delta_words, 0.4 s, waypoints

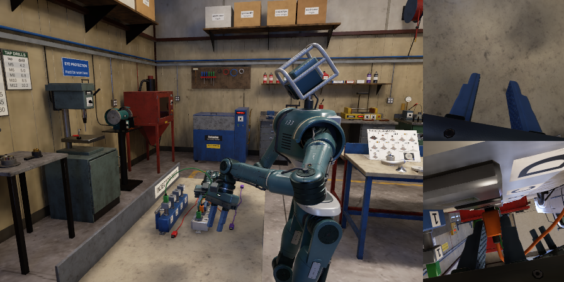R -44 553 1203, -18 39 -91, 98 0 -19, 19. L 12 475 876, -26 93 -27, -73 -1 69, 35. Base. Camera 628, 0 20 98, 100 0 0

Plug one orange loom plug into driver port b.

R down 18 tipaway 1 tipright 1 close 19 L left 1 down 1 tipaway 0 B500500500
